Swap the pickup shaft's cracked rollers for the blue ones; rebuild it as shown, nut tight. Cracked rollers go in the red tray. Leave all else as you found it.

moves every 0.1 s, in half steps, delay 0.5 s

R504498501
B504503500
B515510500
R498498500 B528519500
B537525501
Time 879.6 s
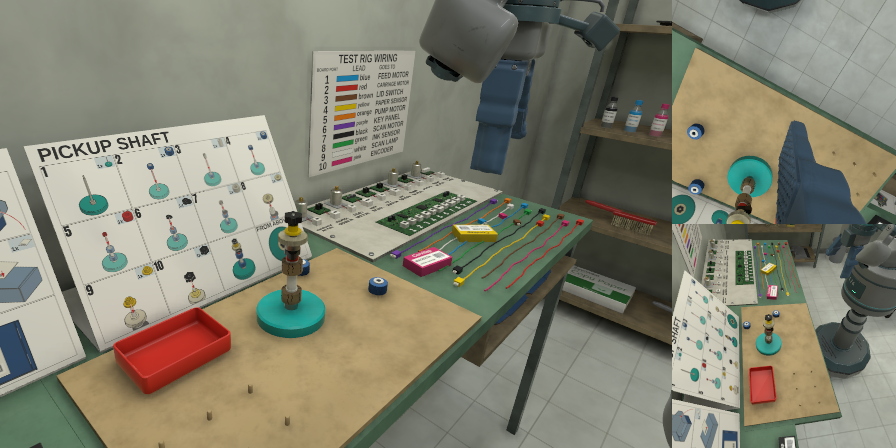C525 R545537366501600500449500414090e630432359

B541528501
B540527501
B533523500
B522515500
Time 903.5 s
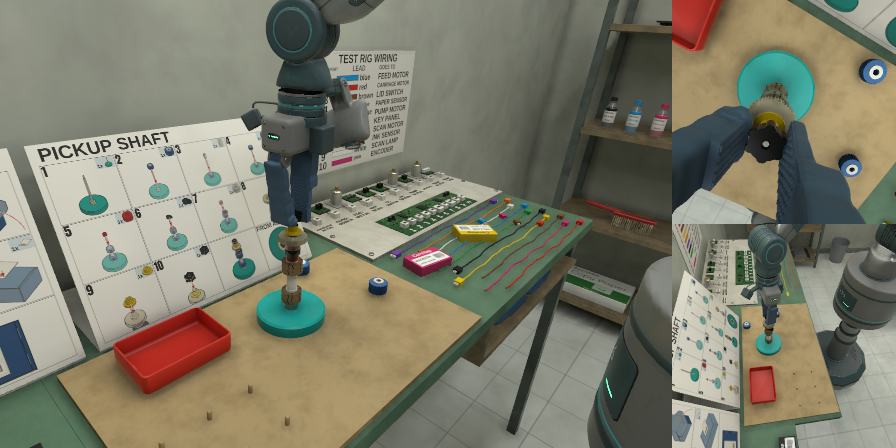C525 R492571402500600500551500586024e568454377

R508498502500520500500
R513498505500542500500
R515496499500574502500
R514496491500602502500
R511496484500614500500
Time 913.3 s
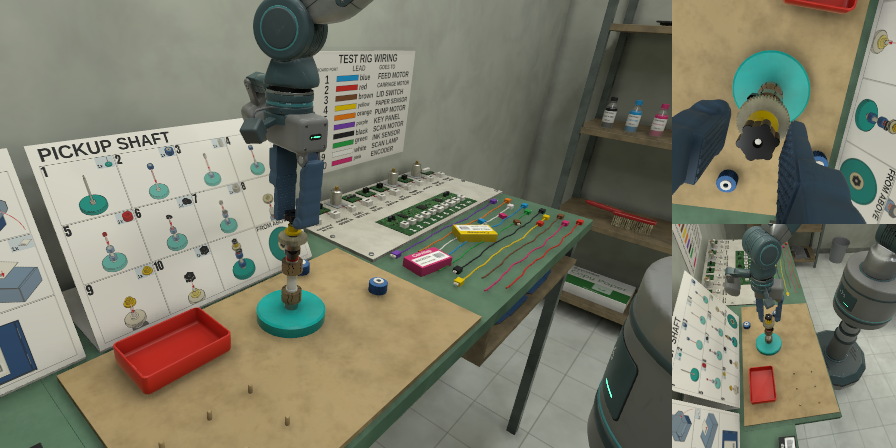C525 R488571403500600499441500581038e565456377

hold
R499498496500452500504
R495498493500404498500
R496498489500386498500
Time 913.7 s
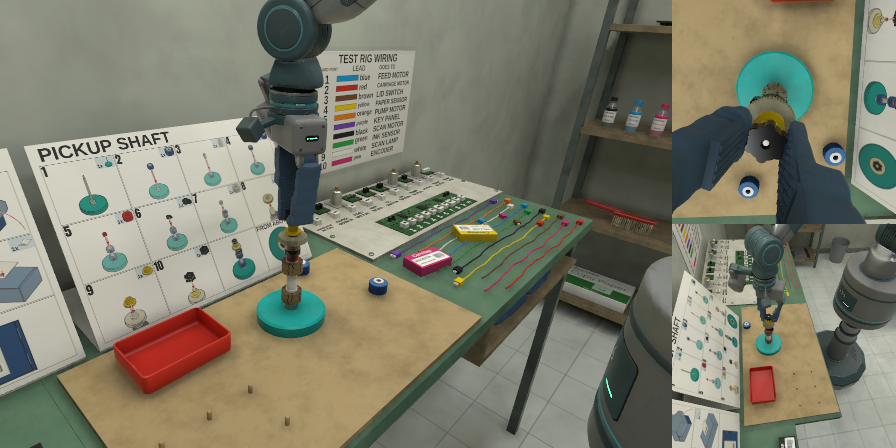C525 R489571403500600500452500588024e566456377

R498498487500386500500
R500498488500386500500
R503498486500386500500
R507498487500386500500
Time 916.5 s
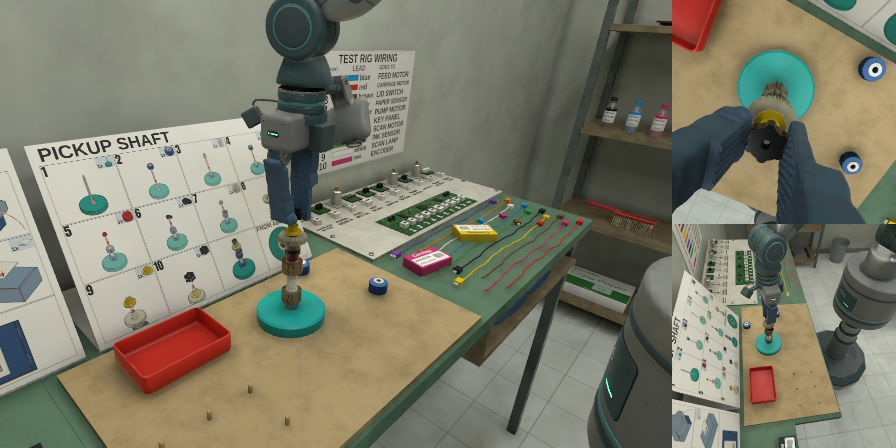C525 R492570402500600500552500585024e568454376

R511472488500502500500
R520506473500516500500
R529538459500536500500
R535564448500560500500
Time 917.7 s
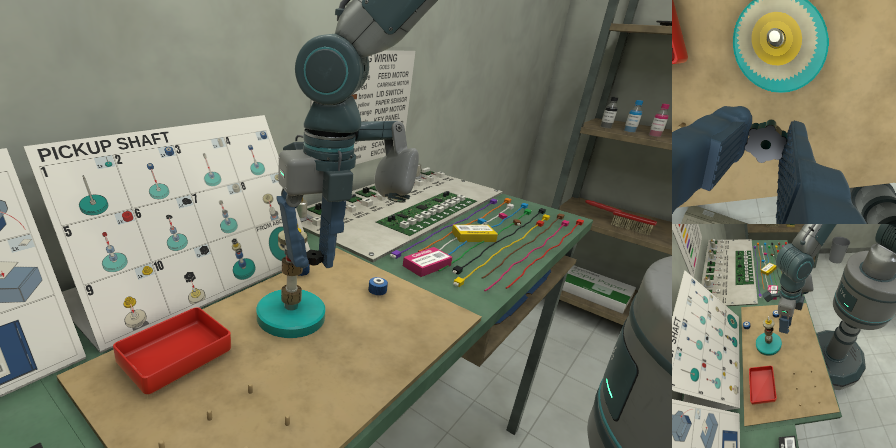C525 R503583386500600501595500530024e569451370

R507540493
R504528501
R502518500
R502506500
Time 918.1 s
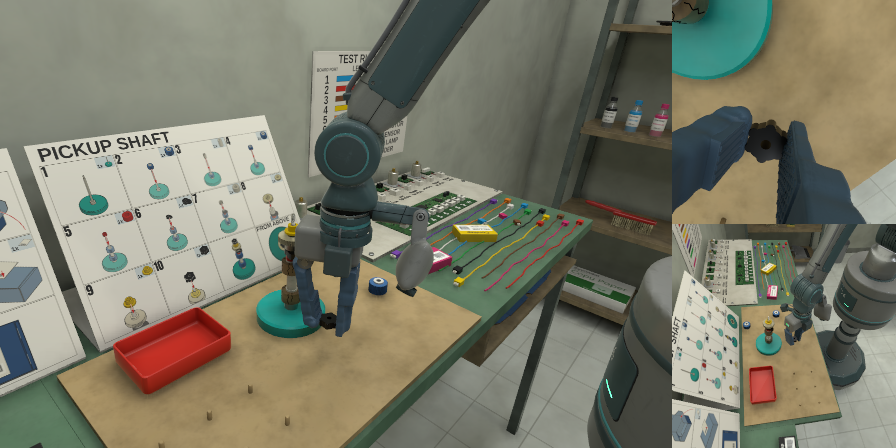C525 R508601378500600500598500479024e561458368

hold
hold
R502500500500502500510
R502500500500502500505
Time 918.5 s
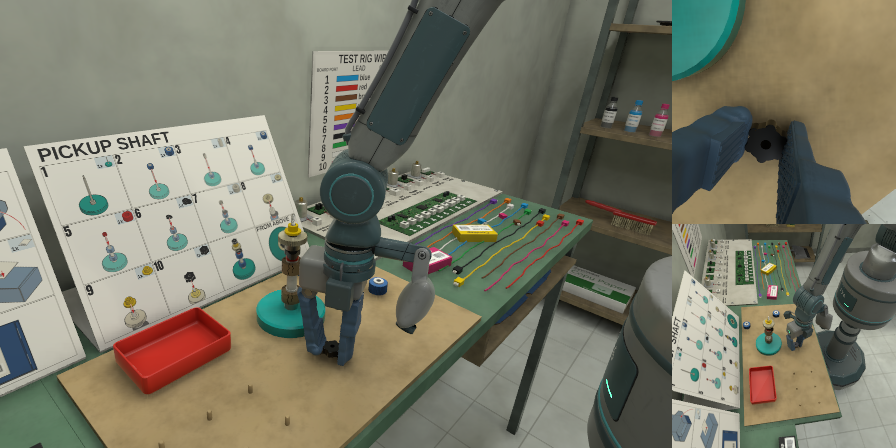C525 R510612376500600500596500471024e556464367

R502500500500500500500
hold
R504498501
R504494499
R504476499
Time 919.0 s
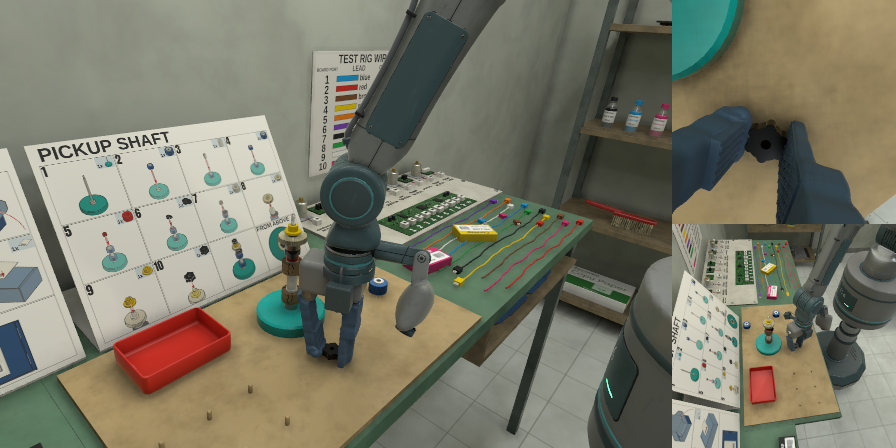C525 R510612376500600500596500471024e556464367

R504450501
R501422506
R495400513
R489390522500500500520
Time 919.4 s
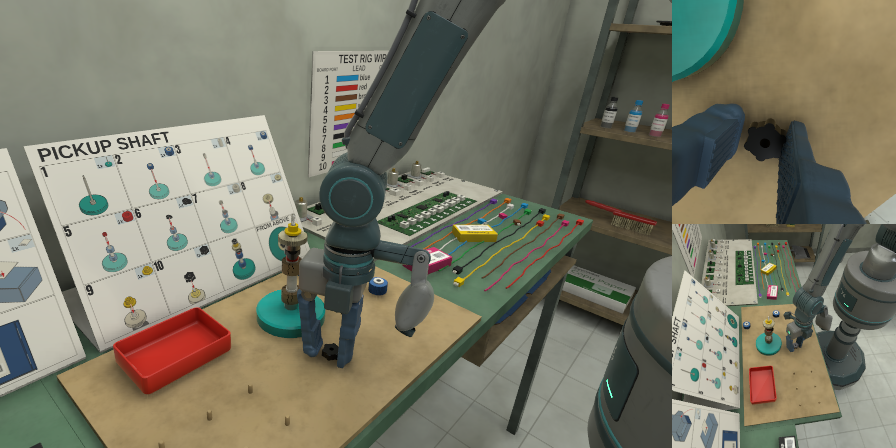C525 R510612376500600500596500471029e556464367

R484390529
R476392538
R472396545
R472406549
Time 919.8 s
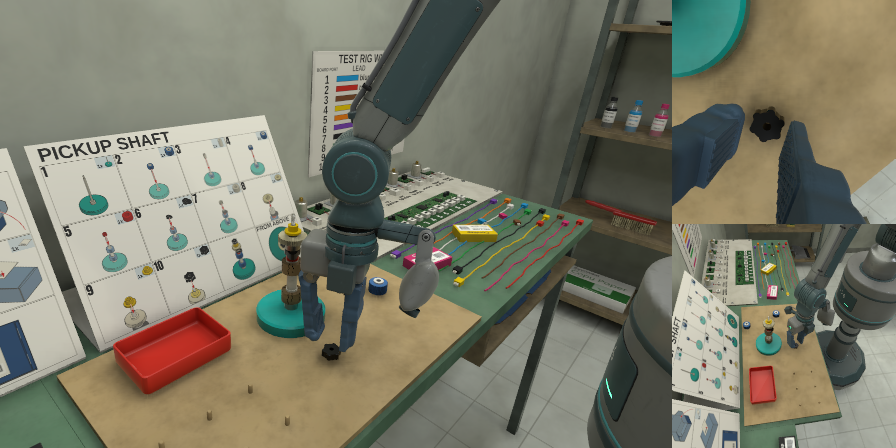C525 R510602376500600500596500471029e561458367

R471418551
R472440549
R472464545
R479494534
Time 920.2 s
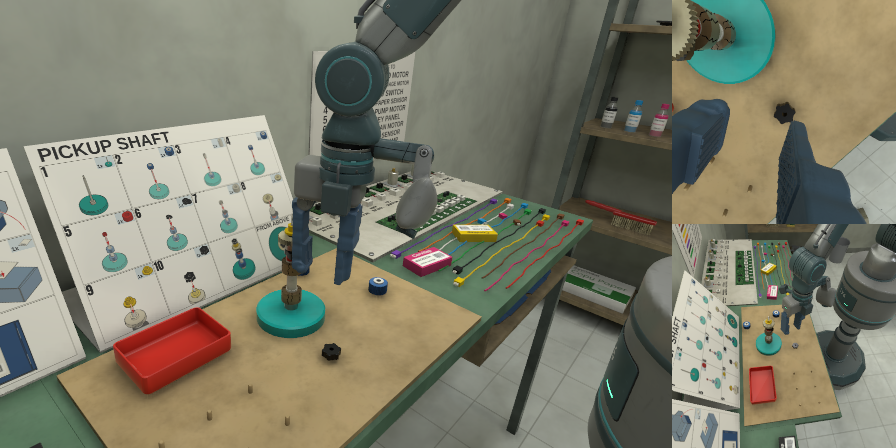C525 R506579382499600500596501471049e573447367

R487520522
R496526511
hold
hold
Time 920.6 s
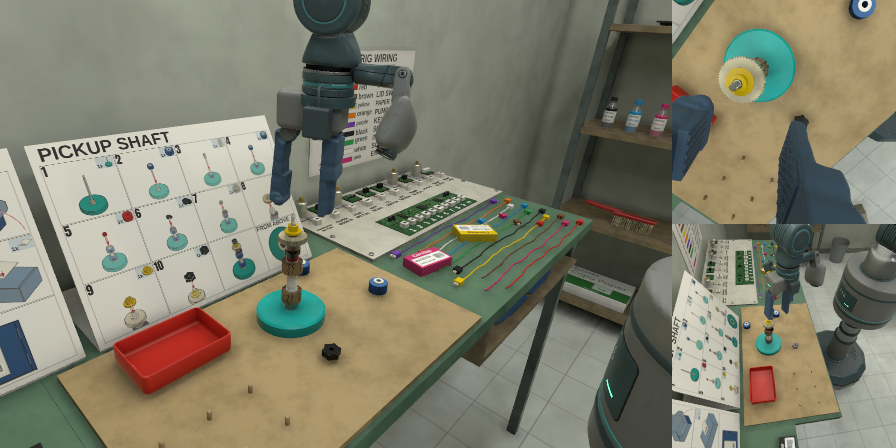C525 R500563391499600500596500471049e577445371

hold
hold
R502522498
R502544498
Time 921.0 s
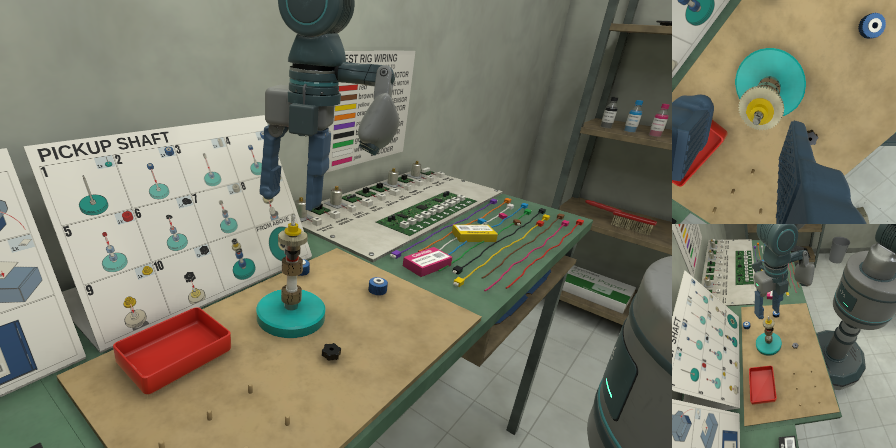C525 R496564398500600500596500471049e573449374

R502554500
R502550500
R502540500
R502530498
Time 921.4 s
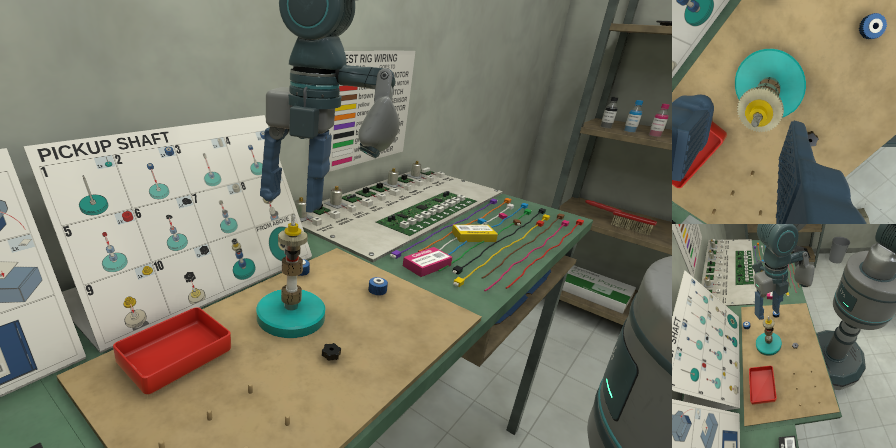C525 R496564398500600500596500471049e573449374

R502520498
R504514501
R500506502
R498498502
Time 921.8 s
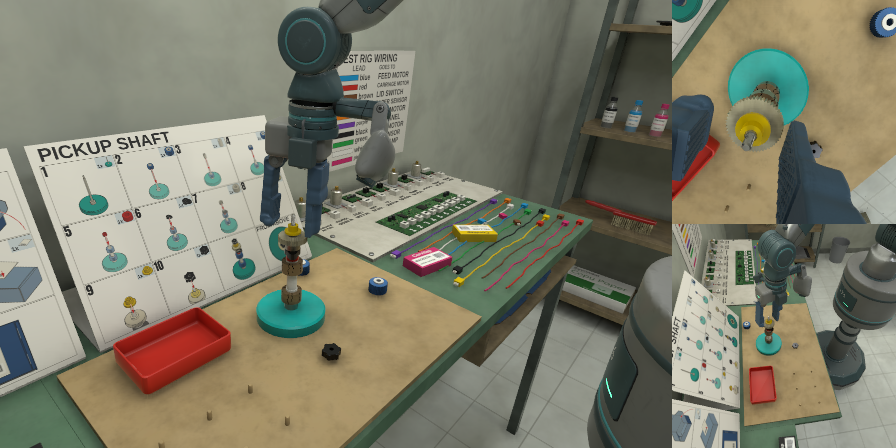C525 R496575398500600500596500471049e568453375

R498496502
hold
hold
R502498500500500500485
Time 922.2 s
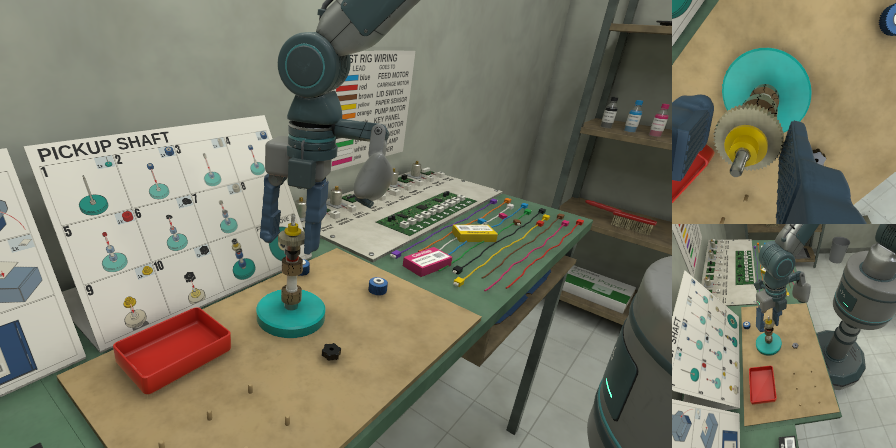C525 R496580398500600500596500471049e566455376

hold
hold
R502496500
hold
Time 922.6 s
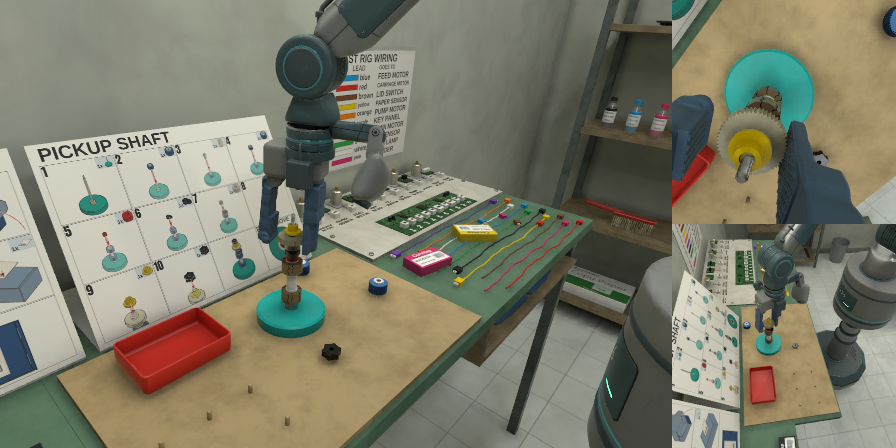C525 R495581398500600500596500471049e566456376

hold
hold
R504468499
R504438499
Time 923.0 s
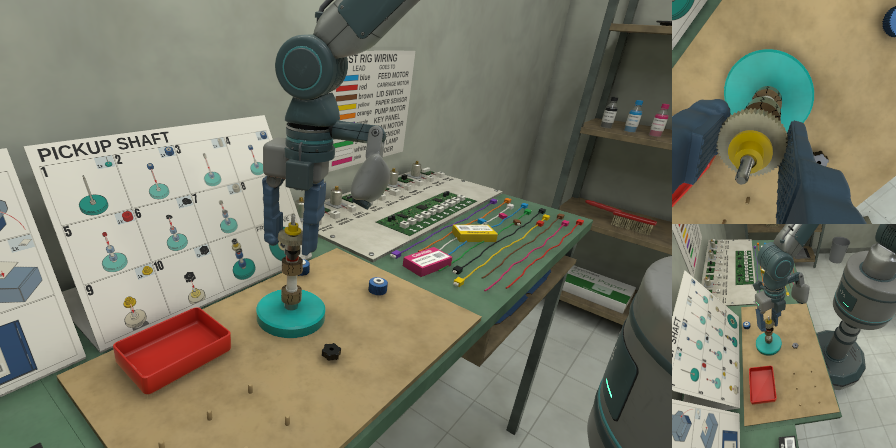C525 R495581398500600500596500471038e565456376

R504422499
R505426497
R507446485
R512474470
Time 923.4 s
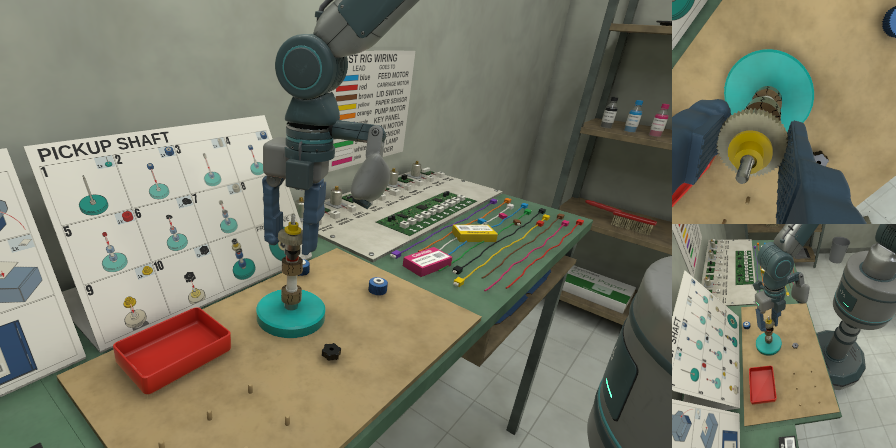C525 R495581398500600500596500471038e566456376

R520514451
R525550438
R526574434
R525586436
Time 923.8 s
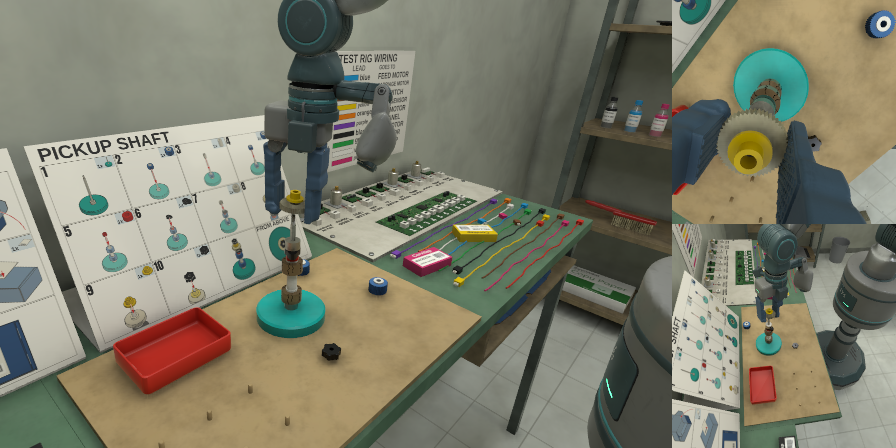C525 R496566398499600500596501471038e572450374

R526592442
R522592451
R518586461
R514578472
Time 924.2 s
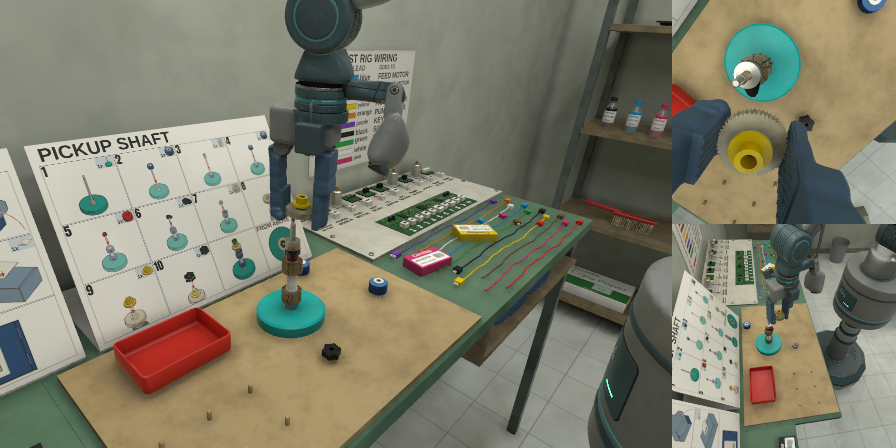C525 R499569388500600500596500471038e573447369

R509562484
R507546493
R505522497
hold
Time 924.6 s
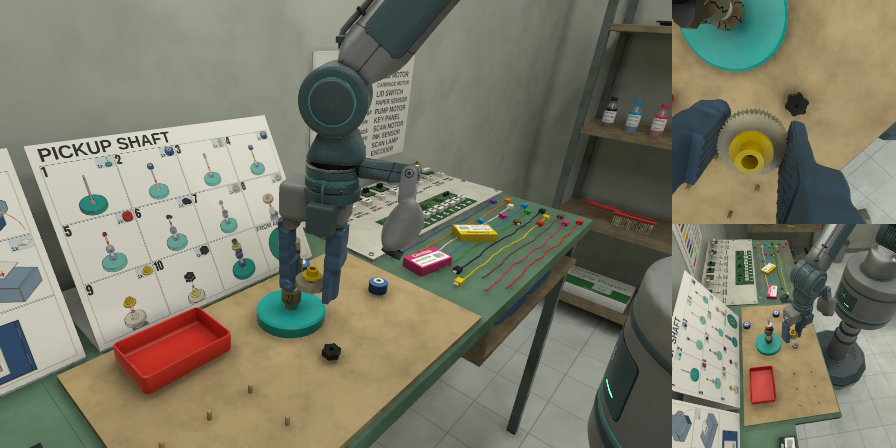C525 R504589375500600501596500471038e566453365

hold
hold
R518506514
R532514525
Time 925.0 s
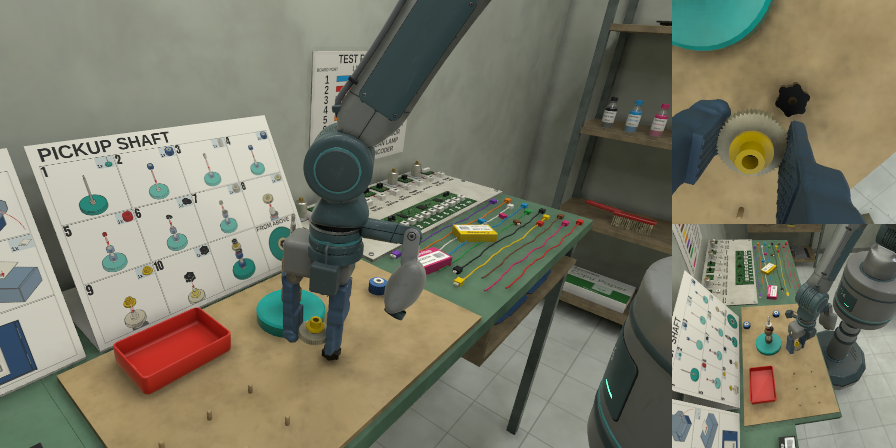C525 R505604371500600500596500471038e558460364

R532518523
R525520515
R515520507
R505516503
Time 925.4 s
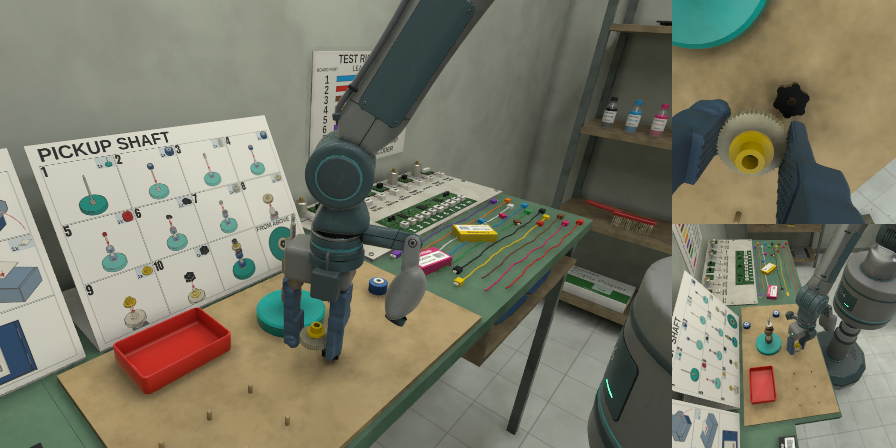C525 R505605371500600500596500471038e558461364

R502506502
hold
hold
R502498500
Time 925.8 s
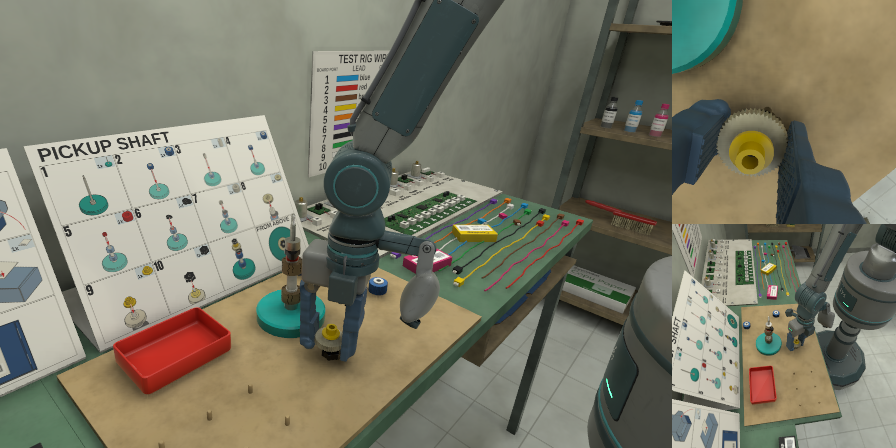C525 R511609375500600500596500471038e558462367

R502498500500500500510
hold
R502496500500500500506
hold
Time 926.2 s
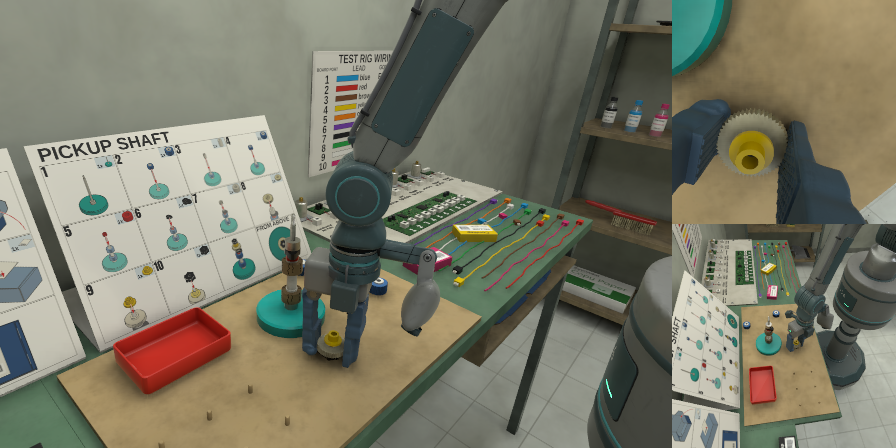C525 R512611375500600500596500471038e557463367

hold
R504494499
R504486499
R504466501
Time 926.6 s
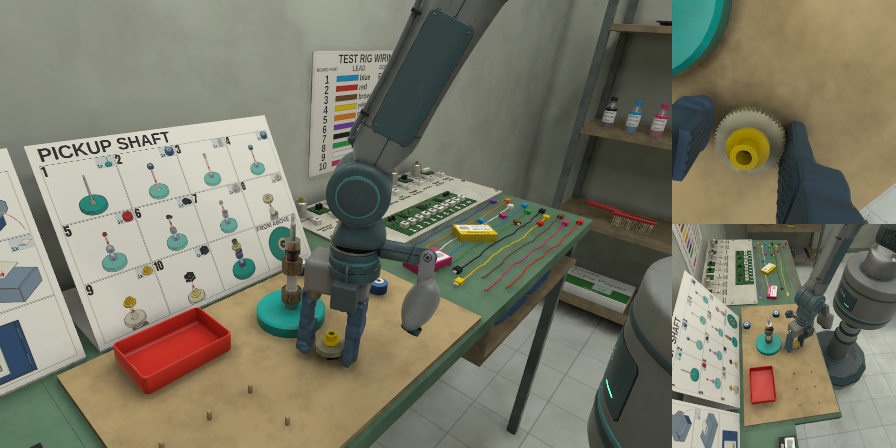C525 R512611375500600500596500471048e556463367

R502442500
R502416502
R499400506
R490396518500496500500
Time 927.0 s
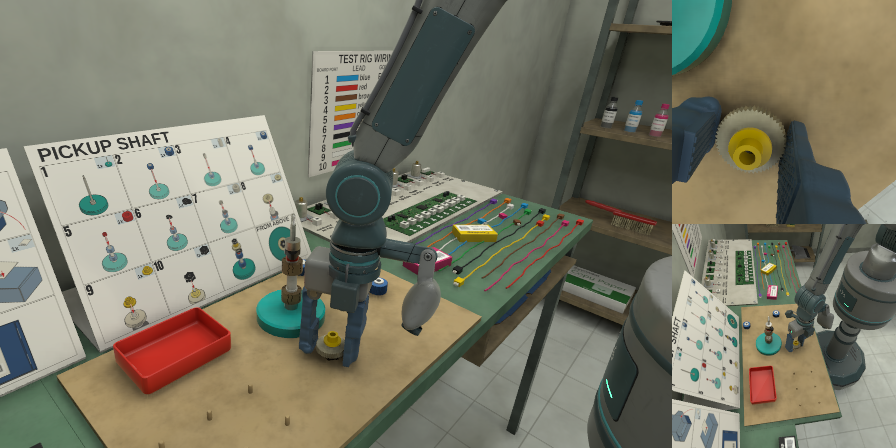C525 R512611375500600500596500471044e557463367

R479400532500494500495
R468408545500494500500
R465414552500494498500
R462422556500494498500
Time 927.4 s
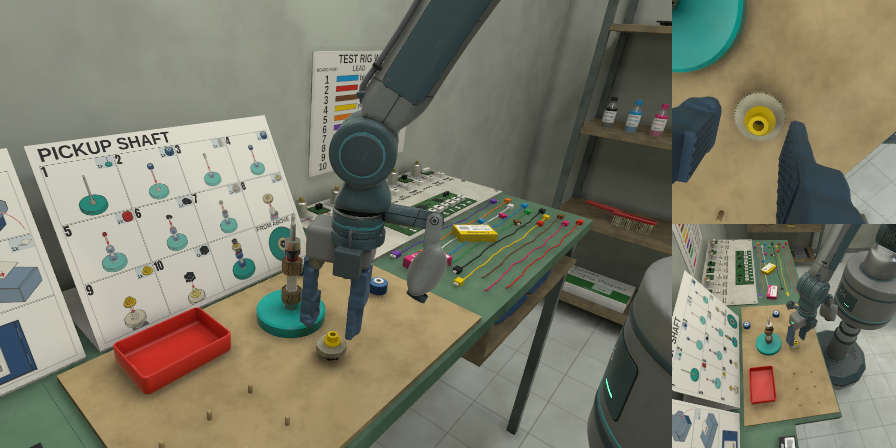C525 R512600375500600500596500471044e564455366

R460434555500494500500
R463450554500496500500
R468468547500496500500
R479492534
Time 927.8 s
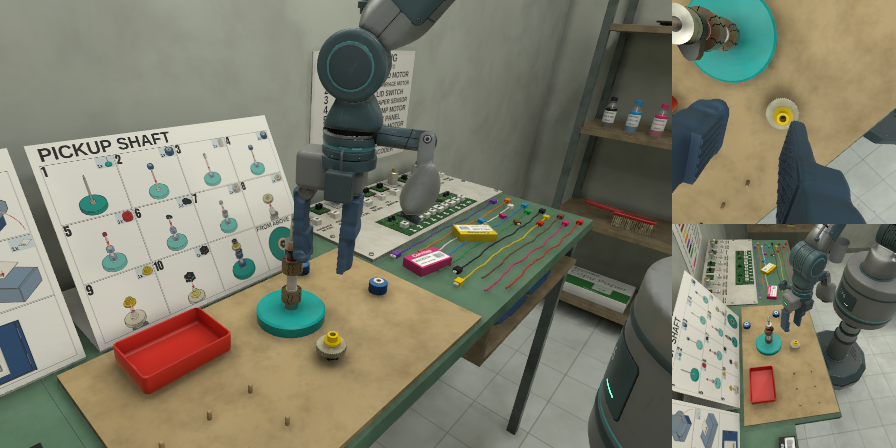C525 R507578381499600500597501474039e574447367

R487508522
R496510509
hold
hold
